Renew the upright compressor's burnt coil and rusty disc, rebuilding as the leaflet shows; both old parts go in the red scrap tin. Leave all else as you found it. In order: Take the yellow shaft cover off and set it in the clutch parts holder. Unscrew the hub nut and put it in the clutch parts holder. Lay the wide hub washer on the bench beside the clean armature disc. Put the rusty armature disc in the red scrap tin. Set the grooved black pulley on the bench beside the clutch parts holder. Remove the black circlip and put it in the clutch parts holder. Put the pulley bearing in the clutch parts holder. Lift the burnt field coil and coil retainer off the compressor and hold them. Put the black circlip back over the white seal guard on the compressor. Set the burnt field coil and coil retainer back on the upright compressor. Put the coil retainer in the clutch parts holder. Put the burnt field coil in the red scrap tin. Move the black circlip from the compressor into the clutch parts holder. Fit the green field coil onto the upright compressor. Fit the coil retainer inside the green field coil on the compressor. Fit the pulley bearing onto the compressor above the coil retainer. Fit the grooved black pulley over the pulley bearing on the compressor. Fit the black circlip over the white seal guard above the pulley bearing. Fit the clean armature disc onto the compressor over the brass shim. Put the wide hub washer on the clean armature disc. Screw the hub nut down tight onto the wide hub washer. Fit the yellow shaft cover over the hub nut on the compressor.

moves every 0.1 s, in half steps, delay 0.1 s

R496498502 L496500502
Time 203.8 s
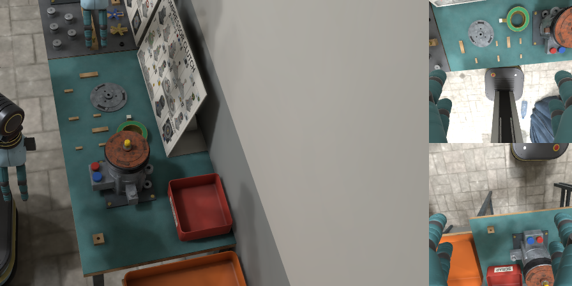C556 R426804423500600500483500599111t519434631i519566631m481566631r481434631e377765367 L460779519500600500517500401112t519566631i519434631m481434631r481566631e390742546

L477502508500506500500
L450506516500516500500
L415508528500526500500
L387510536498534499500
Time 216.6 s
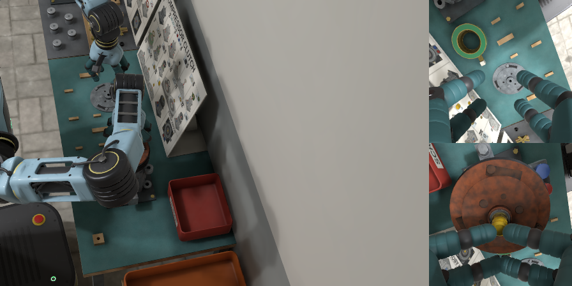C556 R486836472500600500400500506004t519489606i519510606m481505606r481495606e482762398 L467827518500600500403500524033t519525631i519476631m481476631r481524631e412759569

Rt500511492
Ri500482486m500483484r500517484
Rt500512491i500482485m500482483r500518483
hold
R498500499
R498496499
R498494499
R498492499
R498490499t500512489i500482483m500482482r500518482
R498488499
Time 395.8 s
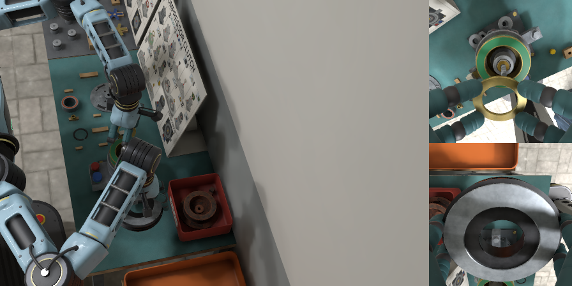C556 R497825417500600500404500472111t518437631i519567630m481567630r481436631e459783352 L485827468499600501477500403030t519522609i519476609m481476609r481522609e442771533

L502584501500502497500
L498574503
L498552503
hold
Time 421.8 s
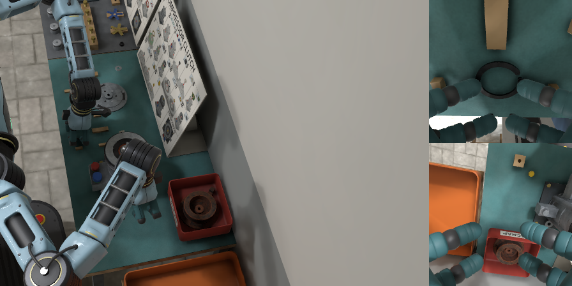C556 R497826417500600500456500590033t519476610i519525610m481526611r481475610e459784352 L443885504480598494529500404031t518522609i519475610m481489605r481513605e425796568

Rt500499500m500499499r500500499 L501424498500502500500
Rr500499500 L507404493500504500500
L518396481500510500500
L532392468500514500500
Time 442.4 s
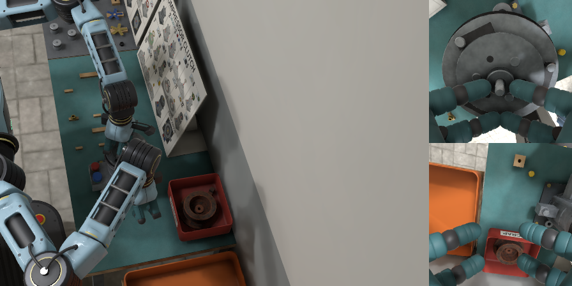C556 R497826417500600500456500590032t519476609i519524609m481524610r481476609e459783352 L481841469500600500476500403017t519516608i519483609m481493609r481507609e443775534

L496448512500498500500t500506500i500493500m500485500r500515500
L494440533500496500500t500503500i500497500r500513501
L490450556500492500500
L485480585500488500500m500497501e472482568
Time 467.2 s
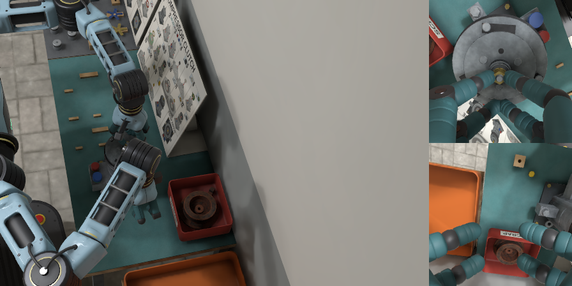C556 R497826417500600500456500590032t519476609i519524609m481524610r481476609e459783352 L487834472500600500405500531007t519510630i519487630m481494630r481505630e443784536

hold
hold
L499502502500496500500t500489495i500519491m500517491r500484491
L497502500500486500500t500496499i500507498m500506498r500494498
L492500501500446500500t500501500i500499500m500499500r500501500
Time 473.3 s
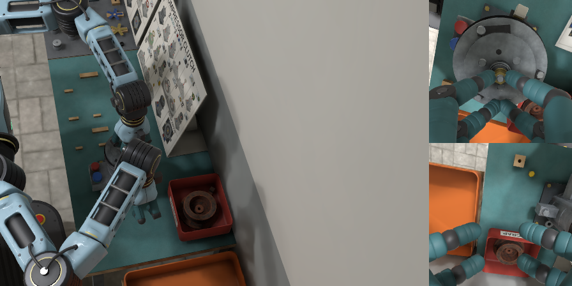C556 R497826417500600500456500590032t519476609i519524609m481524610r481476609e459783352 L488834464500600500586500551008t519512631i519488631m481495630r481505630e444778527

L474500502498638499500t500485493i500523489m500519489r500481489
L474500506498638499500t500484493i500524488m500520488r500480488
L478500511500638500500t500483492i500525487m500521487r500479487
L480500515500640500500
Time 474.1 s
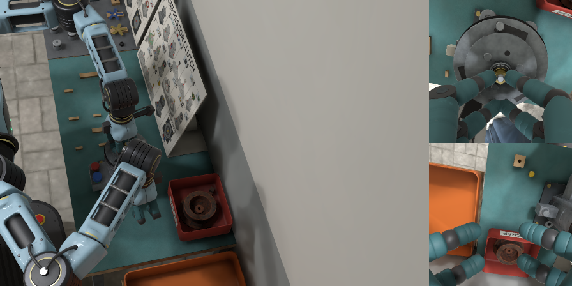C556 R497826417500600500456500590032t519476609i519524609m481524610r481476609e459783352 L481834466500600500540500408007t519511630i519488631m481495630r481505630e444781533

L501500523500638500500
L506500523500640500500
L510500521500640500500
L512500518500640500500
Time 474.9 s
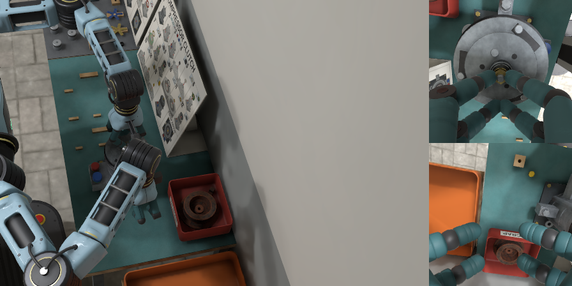C556 R497826417500600500456500590032t519476609i519524609m481524610r481476609e459783352 L484834472500600500404500473007t519511630i519488631m481495630r481505630e443784537

L513500499500592500500
L506500499500548500500
hold
hold
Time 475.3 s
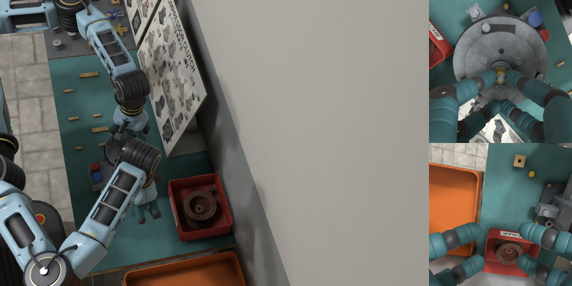C556 R497826417500600500456500590032t519476609i519524609m481524610r481476609e459783352 L487835472499600500405500532007t519511630i519488631m481495630r481505630e444784535

hold
L496500502501496498500t500487495i500519491m500516491r500484491
L494500501501486498500t500496498i500507497m500506497r500494497
L489500502500446500500t500501500i500499500m500499500r500501500
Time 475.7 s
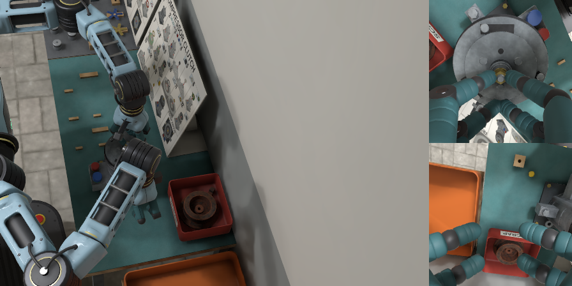C556 R497826417500600500456500590032t519476609i519524609m481524610r481476609e459783352 L487835472500600500405500531008t519512631i519488631m481494630r481505630e444784535

L482500502500404500500t500503500i500497500m500497500r500503500
L477500501500372500500t500505500i500495500m500495500r500505500
L475500497500360500500t500506500i500494500m500491501r500509501
L477498491500358500500t500506500i500494500m500491501r500509501
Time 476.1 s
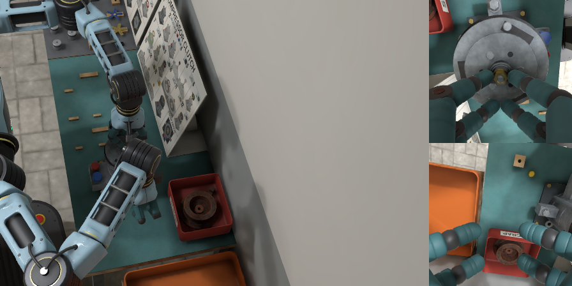C556 R497826417500600500456500590032t519476609i519524609m481524610r481476609e459783352 L484835472500600500406500466018t519517631i519483631m481489630r481510630e443784537

L479498488500358500500t500501500i500498500m500493501r500507501
L483498483500358500500
L487498481500358500500m500498500r500502500
L492498480500358500500i500501500
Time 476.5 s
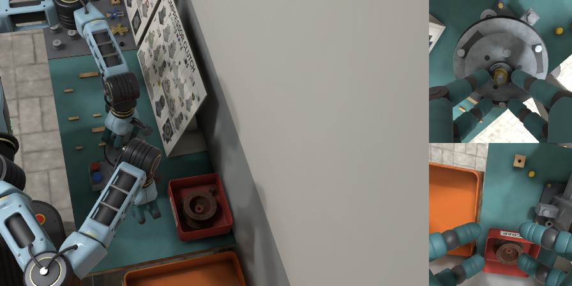C556 R497826417500600500456500590032t519476609i519524609m481524610r481476609e459783352 L481835469500600500465500406021t519518631i519481631m481483631r481517631e443782535

L495500479500358500500m500499500r500501500
L499500480500358500500
L504500481501356498500
L510498482501356498500
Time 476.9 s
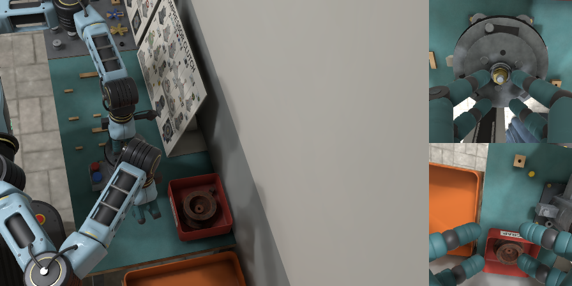C556 R497826417500600500456500590032t519476609i519524609m481524610r481476609e459783352 L481835466499600500539500408021t519518631i519481631m481482631r481518631e444782533

L515498486500358500500
L517498490500358500500
L519500494500358500500
L520500499501358498500
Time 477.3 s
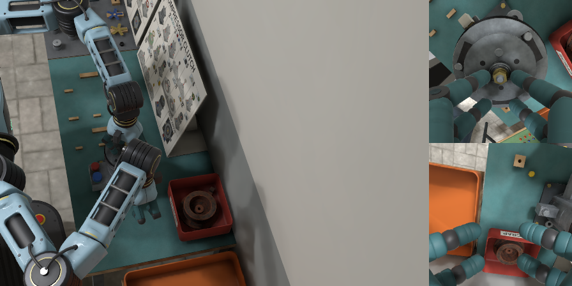C556 R497826417500600500456500590032t519476609i519524609m481524610r481476609e459783352 L485835463499600500598501482021t519518631i519482631m481482631r481518631e445780528

L519498504501358498500
L518498510501358498500
L515498513498358499500
L513498516498358499500
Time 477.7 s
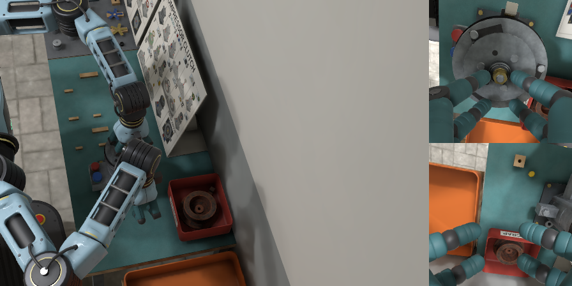C556 R497826417500600500456500590032t519476609i519524609m481524610r481476609e459783352 L488835464500600501584500555021t519518631i519482631m481482631r481518631e445779526

L511498520500358500500
L506498523500358500500
L501500523500366500500
L499498516500406500500
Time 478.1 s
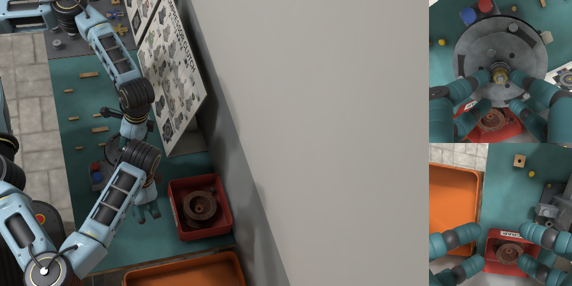C556 R497826417500600500456500590032t519476609i519524609m481524610r481476609e459783352 L490835467500600500513500599021t519518631i519482631m481482631r481518631e444777528

L496500509500452500500
hold
hold
L497498500
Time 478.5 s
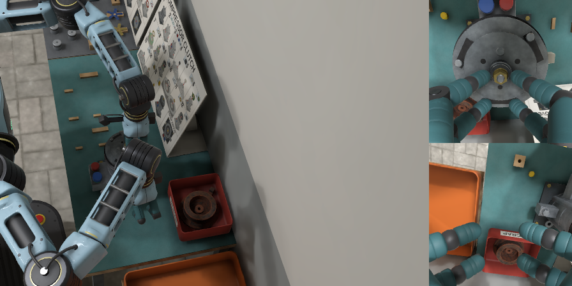C556 R497826417500600500456500590032t519476609i519524609m481524610r481476609e459783352 L490835468500600500482500598021t519518631i519482631m481482631r481518631e444776529

L497498500500500500500t500496500i500505500m500505500r500495500
L498498503500492500500
L498498503500484500500t500496500m500505500r500495500
Lt500496500i500505500m500505500r500495500
Lt500501500i500499500m500505500r500495500
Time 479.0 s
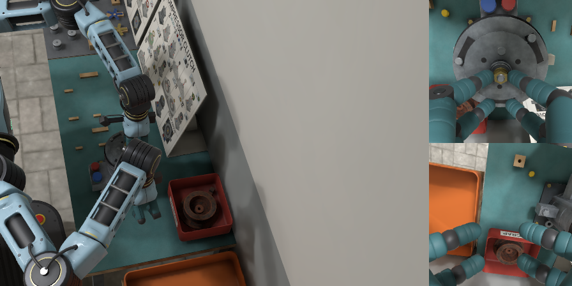C556 R497826417500600500456500590032t519476609i519524609m481524610r481476609e459783352 L490835469500600500476500597013t519515631i519485631m481487631r481513631e444776529

Lt500501500i500499500m500505500r500495500
L497498500m500505500r500495500
Lm500505500r500495500
L497498500500502500500t500499500i500502500m500501500r500499500
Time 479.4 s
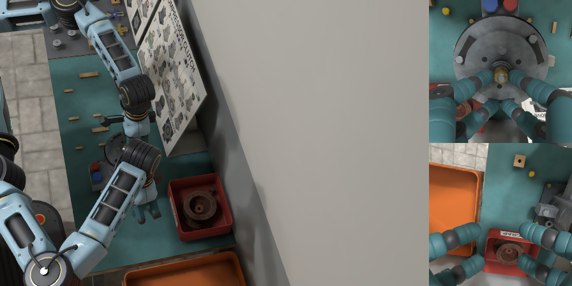C556 R497826417500600500456500590032t519476609i519524609m481524610r481476609e459783352 L491834469500600500475500597015t519516631i519485631m481492631r481508631e444776529

Lt500492497i500512495m500510495r500490495
L497498500500504500500t500486494i500521490m500519489r500481489
L497500500500506500500
L497498500500512500500t500487494i500519491m500519489r500481489
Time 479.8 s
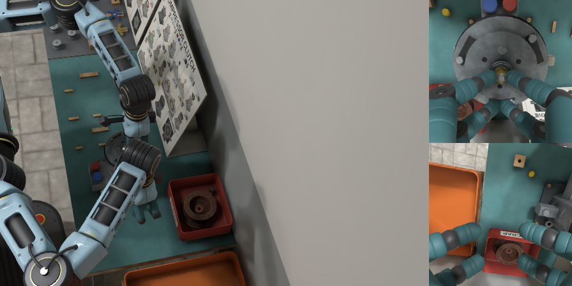C556 R497826417500600500456500590032t519476609i519524609m481524610r481476609e459783352 L491834468499600500477500597008t519513630i519489630m481495630r481505630e444776529

L497498498498528499500i500520491m500519489r500481489
L497498493498550499500t500486494i500521490m500520488r500480488
L496498488500584500500i500522489m500521487r500478487
L494498484500612500500t500485494i500523488m500522487
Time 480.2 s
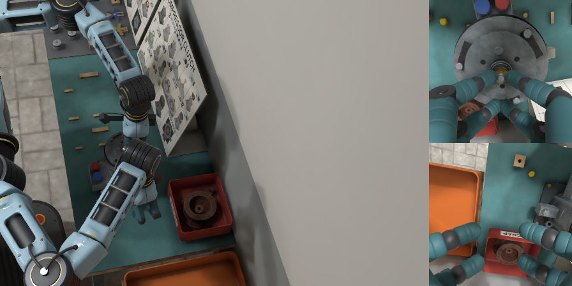C556 R497826417500600500456500590032t519476609i519524609m481524610r481476609e459783352 L491834468500600500497500600007t519512630i519489630m481495630r481505630e444776529

L489500480500630500500
L485500482498636499500
L480500486498638499500
L478500490500638500500
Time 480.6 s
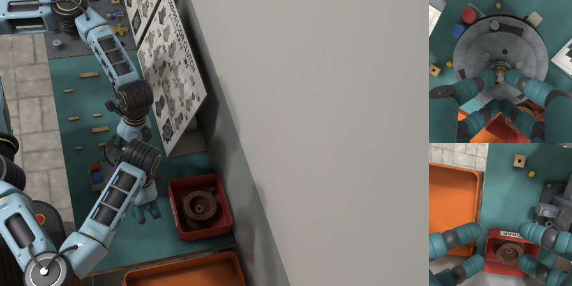C556 R497826417500600500456500590032t519476609i519524609m481524610r481476609e459783352 L489834464500600500575501566007t519512630i519489630m481495630r481505630e444778527

L477500494501638498500
L475500497501638498500
L476500503500638500500
L477500508499638502500
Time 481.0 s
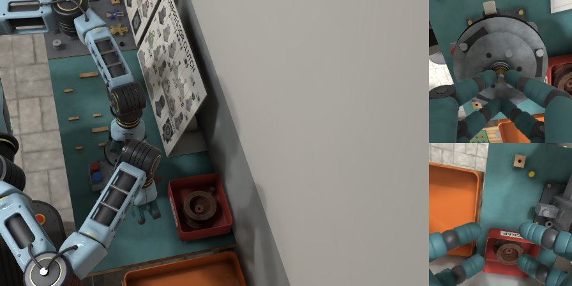C556 R497826417500600500456500590032t519476609i519524609m481524610r481476609e459783352 L486834463500600500600500498007t519512630i519489630m481495630r481505630e445779527

L479500512499638502500
L481500516500638500500
L485500519500638500500
L488500521500638500500
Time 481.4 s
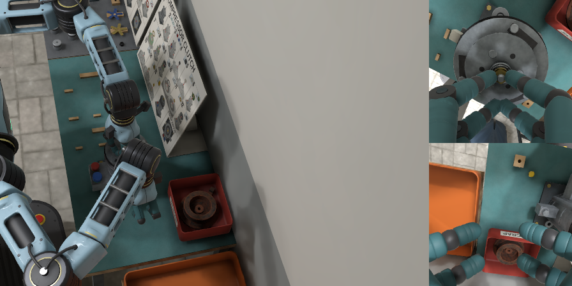C556 R497826417500600500456500590032t519476609i519524609m481524610r481476609e459783352 L482835464500600500565500424007t519512630i519489630m481495630r481505630e444781530

L494500523500638500500
L498500523500638500500
L501500523499638502500
L507500522499638502500
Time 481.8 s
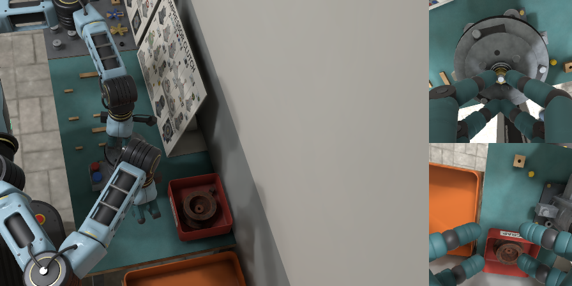C556 R496826417500600500456500590032t519476609i519524609m481524610r481476609e459783352 L481835468500600500487500401007t519512630i519489630m481495630r481505630e444782534

L511500520499638502500
L515500518500638500500
L518500513500638500500
L519500508498638499500
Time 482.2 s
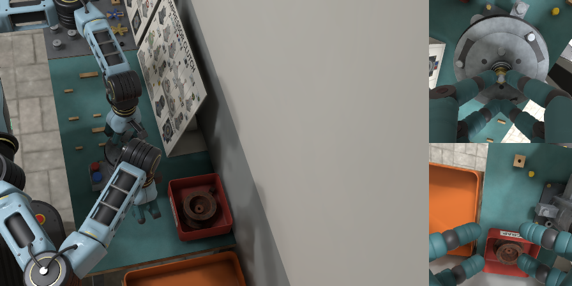C556 R497826417500600500456500590032t519476609i519524609m481524610r481476609e459783352 L483835472500600500417500444007t519512630i519489630m481495630r481505630e443783536

L519500504498640499500
L519500501500632500500
L513500499500592500500
L506500499500546500500
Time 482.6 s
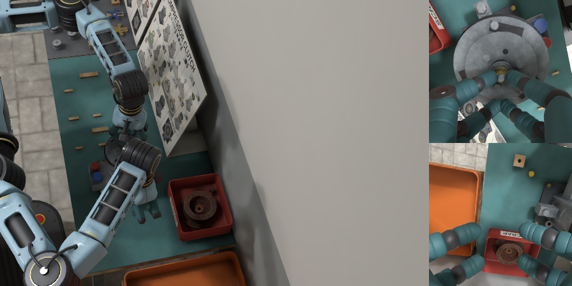C556 R497826417500600500456500590032t519476609i519524609m481524610r481476609e459783352 L487835472500600500403500522007t519512630i519489630m481495630r481505630e443784536

hold
hold
hold
L497500500501496498500t499489495i500518491m500517490r500483490
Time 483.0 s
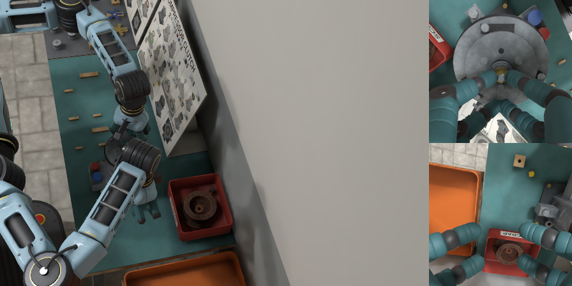C556 R497826417500600500456500590032t519476609i519524609m481524610r481476609e459783352 L488835472500600500406500534007t519512630i519489630m481495630r481505630e444784535

L494500501501486498500t500496498i500506497m500506497r500494497
L489500502500448500500t500501500i500499500m500499500r500501500
L481500503500404500500t500503500i500497500m500497500r500503500
L476500500500372500500t500505500i500495500m500495500r500505500
